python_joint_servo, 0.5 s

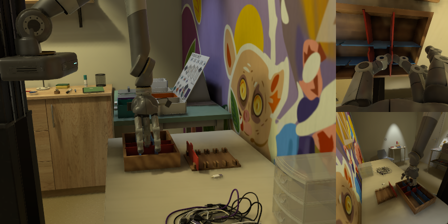R joints -18 51 -23 127 72 14 6, 453 -52 78, 2 -10 -99, 17 -98 10, 0, tips 0 -12 175, 30 95 176, 0 9 177, -30 97 176. Torso joints 872. Camera 562 -1250 482, -2 97 -24, 100 2 -2
arm.servo_j([-0.319, 0.884, -0.393, 2.224, 1.251, 0.238, 0.100])
arm.gripper.move(0.000)
arm.move_thumb(0.000, -0.012, 0.175)
arm.move_index(0.030, 0.095, 0.176)
arm.move_middle(0.000, 0.009, 0.177)
arm.move_ring(-0.030, 0.097, 0.176)
torso.move(0.872)

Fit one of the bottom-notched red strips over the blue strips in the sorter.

arm.servo_j([-0.295, 0.892, -0.368, 2.218, 1.279, 0.217, 0.077])
arm.move_thumb(0.000, -0.012, 0.174)
arm.move_index(0.030, 0.094, 0.176)
arm.move_middle(0.000, 0.008, 0.177)
